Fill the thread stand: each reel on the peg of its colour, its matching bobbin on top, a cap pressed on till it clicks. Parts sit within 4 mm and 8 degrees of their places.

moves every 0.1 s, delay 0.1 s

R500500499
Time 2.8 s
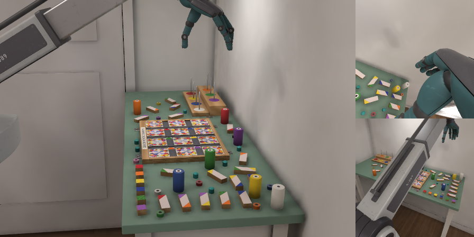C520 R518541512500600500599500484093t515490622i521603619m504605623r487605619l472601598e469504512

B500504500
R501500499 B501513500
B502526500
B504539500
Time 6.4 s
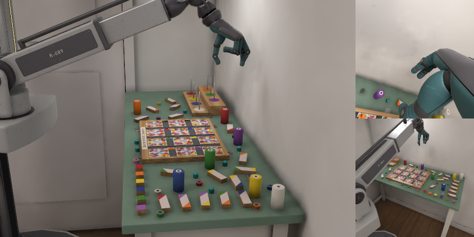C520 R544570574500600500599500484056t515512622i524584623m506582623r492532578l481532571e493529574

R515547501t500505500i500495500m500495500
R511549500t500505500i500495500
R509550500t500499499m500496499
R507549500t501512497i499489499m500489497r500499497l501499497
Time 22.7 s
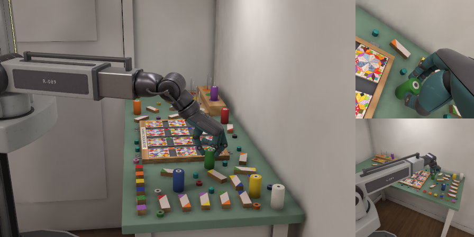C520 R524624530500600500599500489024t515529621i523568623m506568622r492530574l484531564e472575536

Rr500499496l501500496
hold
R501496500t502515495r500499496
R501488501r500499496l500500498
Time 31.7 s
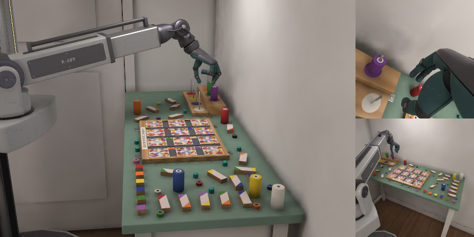C520 R527600642500600500600500497042t515519622i524575623m506576622r491532579l482532570e477554627

R491503448500497500500
R491504448500497500500
R491504449500498501500
R491504448499498501500
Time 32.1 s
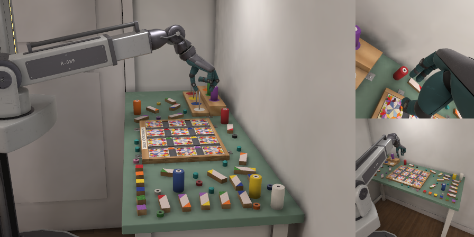C520 R523602619500600500600500502042t515519622i524575623m506576622r491532579l482532570e472556606

R491503448499497500500
R491503447500497500500
R491504448500498500500
R491504448500498500500
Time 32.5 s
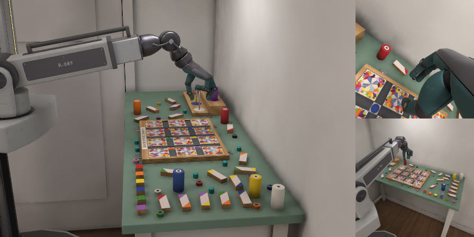C520 R519603599500600500600500505042t515519622i524575623m506576622r491532579l482532570e468557591

R491504448500497501500
R491504447499497501500
R491504448499497500500
R491504449500498500500
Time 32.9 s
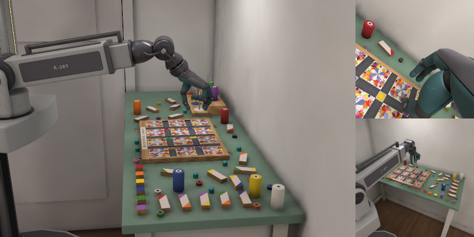C520 R515605573500600500599500511042t515519622i524575623m506576622r491532579l482532570e463559567

R491504448500498500500
R491504448499497500500
R491504448499497501500
R491504448500498501500
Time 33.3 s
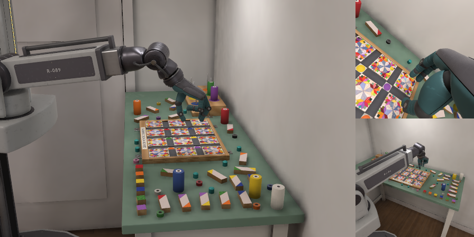C520 R511607553500600500599500514042t515519622i524575623m506576622r491532579l482532570e460561552

R491503449500498500500
R491503449499497500500
R491504448499497500500
R491505448500497500500
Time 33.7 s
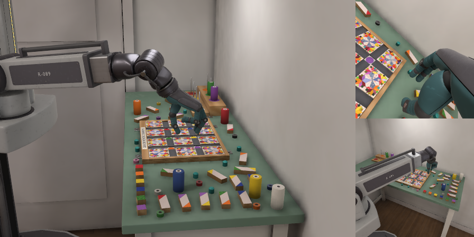C520 R507608531500600500598500519042t515519622i524575623m506576622r491532579l482532570e457562533

R491505449500498501500
R491505449500498501500
R492506450499497500500
R493509456
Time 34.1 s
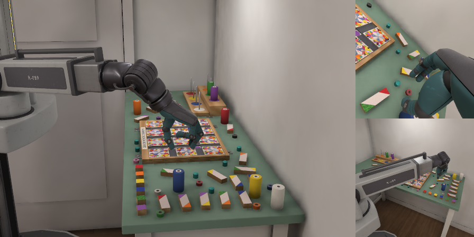C520 R502611505500600500597500523042t515519622i524575623m506576622r491532579l482532570e455564508

R495511468500499500500
R497510481500499501500
R499505492
hold
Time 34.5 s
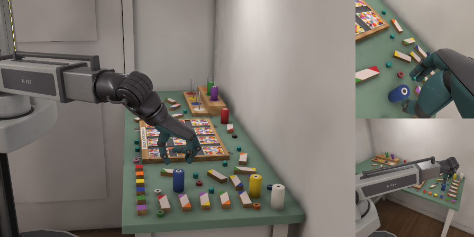C520 R500614495500600500597500525042t515519622i524575623m506576622r491532579l482532570e454567499

hold
hold
hold
R501501501
hold
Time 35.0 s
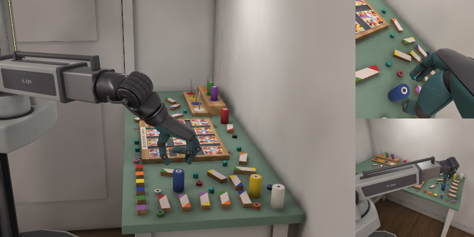C520 R500614495500600500597500525042t515519622i524575623m506576622r491532579l482532570e454567500

hold
hold
R500508500
R500515499
R501518499
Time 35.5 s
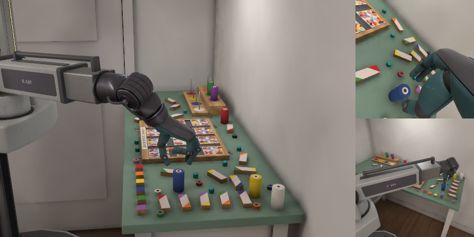C520 R500616496500600500597500525042t515519622i524575623m506576622r491532579l482532570e454568500

R501517499
R500514500
R500510500
R501505500
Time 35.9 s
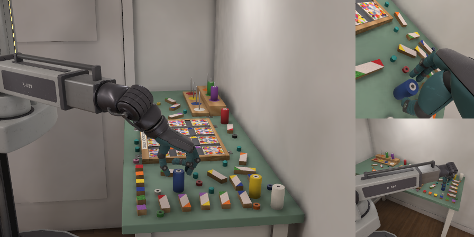C520 R500623495500600500597500525042t515519622i524575623m506576622r491532579l482532570e454574499

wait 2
Rt500502500
Rt500505500i500496500m500496500
Rt500509500i500492500m500493500
Rt500501500i500495500m500496501
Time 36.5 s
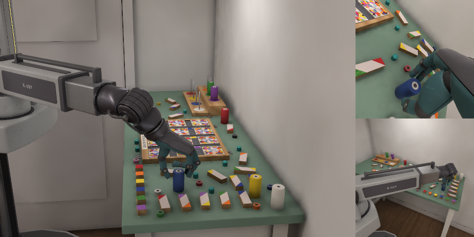C520 R500624495500600500597500525040t515520622i524575623m506575622r491532579l482532570e454575500

Rt500505499i500499500m500499500r500499498
Rt500499500i500500501m500500501r500500499
Rt500503500i500496500m500496500
Rt500503501
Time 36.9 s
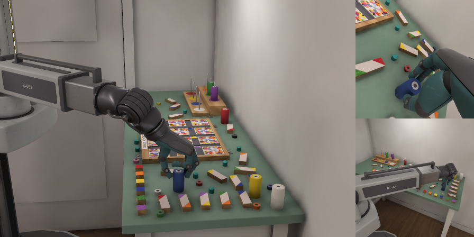C520 R500624495500600500597500525030t515525621i524570623m506571623r491531578l482532570e454575500

Rm500496500
Rt500504499i500495499m500498499
Rt501511496i499492499m500495498r500499496l501499498
Rt502517494i499489498m500492497l501499496
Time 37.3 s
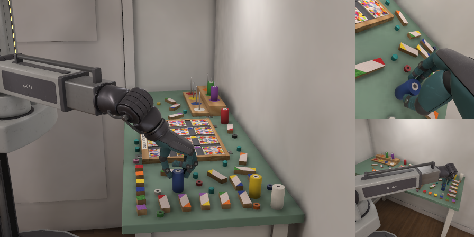C520 R500624495500600500597500525026t515526623i524567623m506568623r491532578l482532570e454575500

Rt502518494r500499496l502499496
Rt502518494i498489497m500491497r500499496l502499496
Rr500499496l501500496
Ri498489498r500499496l501499496
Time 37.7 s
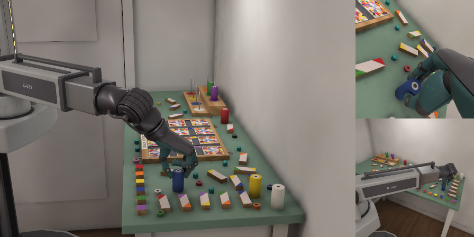C520 R500624495500600500597500525023t515528622i524565623m507566622r492530574l483531565e454575500

Rr500499496l501499496
R500499500m499492497r500499496l501500496
R500492501t502516495i498490498r500499496
R501485504t502514496i498492498m499494498r500499496
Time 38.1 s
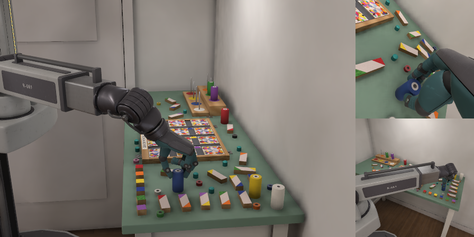C520 R500624496500600500597500525023t515527622i524564623m506566622r492529570l484530560e454574500

R503482517t502512497i499493499m500495499r500499496l500500498
R504483532t502511497i499493499m500496499r500500496
R505486543t502510497
R506489548i499494499m500496499r500500497
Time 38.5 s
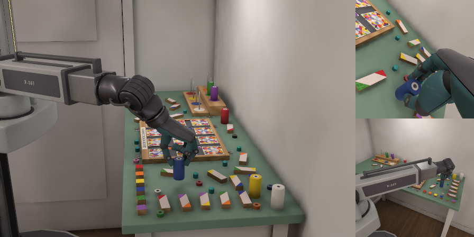C520 R501617503500600500597500525024t515527622i524565623m506566623r492528566l484530557e454569506

R506491550t502509498i499495499m500497499r500500497
R506492550t501508498m500498499r500501498
R506493550l500501502
R506494550i499496499
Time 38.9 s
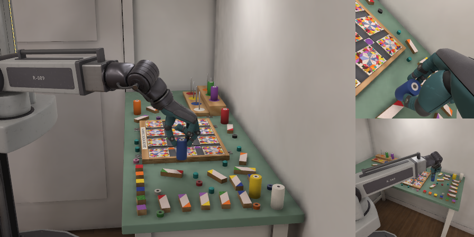C520 R504612528499600499597501524024t515526622i524565623m506566623r492529565l483530556e455565530

R507493549
R507493550t502510497i499495499
R506493550t502511497m500497499
R506493549i499494499l501500500
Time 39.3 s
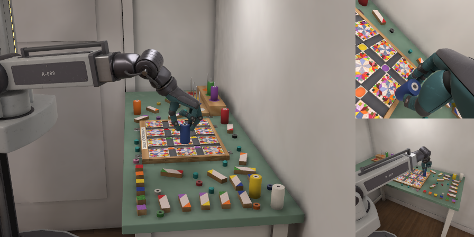C520 R506609551499600499597501524024t515527622i524565623m506567623r492529565l483531558e457562548

R506493549t501512497i499492499m500495499
R506493550t501514496i499491498r499500498
R506493549m500495498
R506494549t502512496i499492498
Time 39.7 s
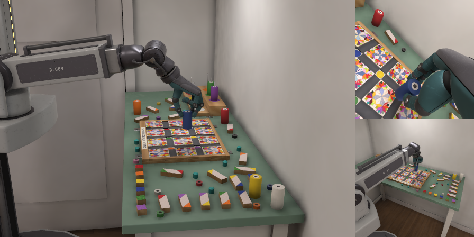C520 R508606573499600500597501524024t515527622i524565623m506566623r492529565l483531557e458560566

R506494549t502511497i498493499r500500498
R506493549t502512497m500496499
R506492548t502515495i498491498m500494498
R506493549
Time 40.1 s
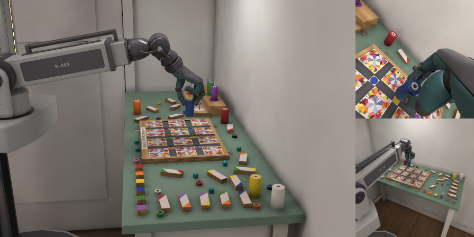C520 R510603593499600500597501524024t515527622i524565623m506566622r492529564l483531557e460558579

R506493549t501514496m500495498
R506493549t501513496i499492498
R506493549i499491498
R506493548t502514496
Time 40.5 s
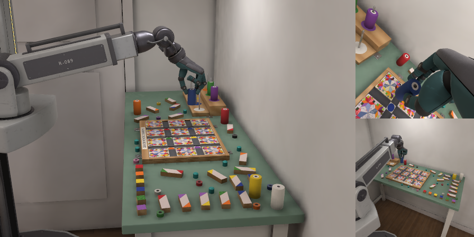C520 R513600618499600500597501524024t515527621i524565623m506566622r492529564l483531557e465554603

R506493548t502516495i498490498m500494498
R506493548
R506493549500499499500
R506493549t502515495
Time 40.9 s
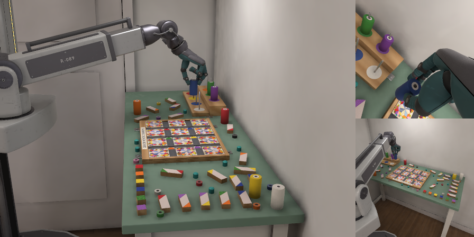C520 R515597637499600500597501524023t515528621i524565623m506566622r492529564l483531557e467552617

R506493549
R506494549501500500500
R506497548t502514496i499491498m500495499
R506502546
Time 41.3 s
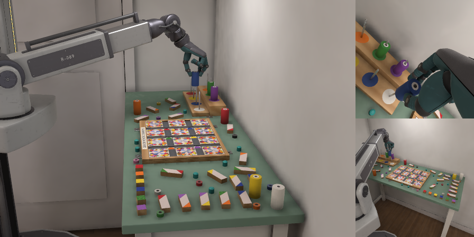C520 R518594663500600499597500525023t515527621i524565623m506566622r492529564l483531557e472549641

R505508534
R503512521
R501509509t502512496
Ri498492498
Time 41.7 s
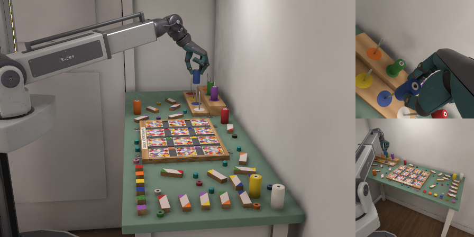C520 R519597676500600499597500525023t515528621i524565623m506567623r492529564l483531557e474552651

Rt501512497
Rm500496498
Rt502514496i499491498m500495498
Rt502515495
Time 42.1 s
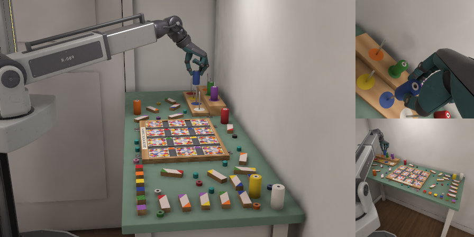C520 R519598677500600500597500525024t515527622i524565623m506566623r492529564l483531557e474552651

R501500498
R501499498t502516495i498490498m500494498
R501499498
hold
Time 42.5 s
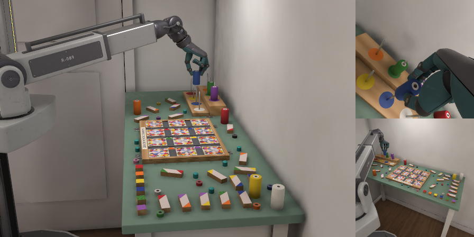C520 R519598677500600500597500525023t515528621i524565623m506566623r492529564l483531557e474552651

hold
hold
R501503499t502514496i499490498
R501507500
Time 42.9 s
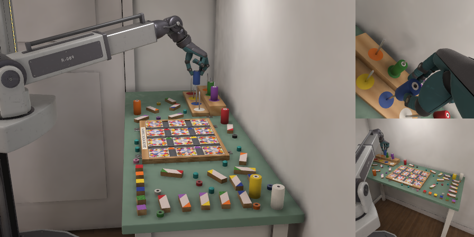C520 R519599676500600500597500525023t515528621i524565623m506566623r492529564l483531557e474553651

R501509500t502513496i499491498m500495498
R501510499
R500513499t502512497m500496499
R500518499
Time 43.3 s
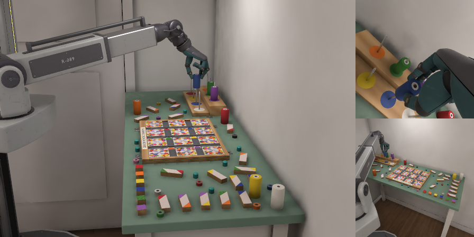C520 R520603677500600500597500525023t515527621i524565623m506566623r492529564l483531557e474556651

R501522498t502514496i498491498m500495499
R501525498
R500525499
R500523499t502513496
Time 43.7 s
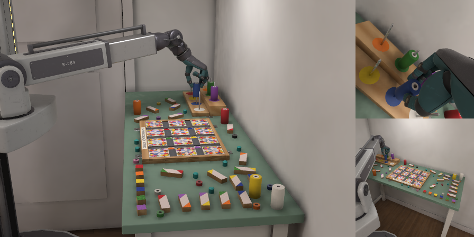C520 R520613676500600500597500525024t515527622i524565623m506566623r492529564l483531557e474564651

R500517498t502512496i499492498m500496498
R500512498t502512497
R501505499t501511497m500496499
Rt501514496i498491498
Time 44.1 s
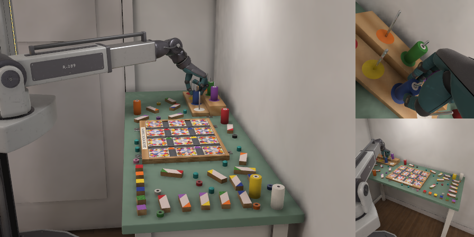C520 R519620676500600500597500525024t515527622i524565623m506566623r492529564l483531557e473571650

Rt502516495i498490498m500494498
hold
Rt502512497i499493499m500495499r500500499
Rt501504499i500498500m500499500l501500500
Rt500499500i500501500m500501500r499500500l499500500
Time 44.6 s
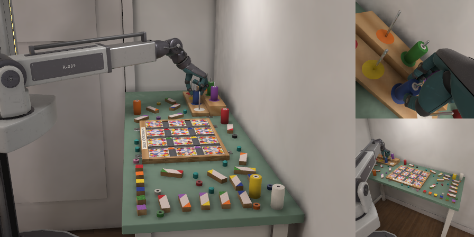C520 R520620676500600500597500525024t515527622i524565623m506566623r492529564l483531557e474571650

Rm500501500r499500500l499500500
Rt500499500i500502500m500501500r499500500l500500501
Ri500503500m500502500r501500500l501500500
Rt500497500i500506500m500504500r501500500
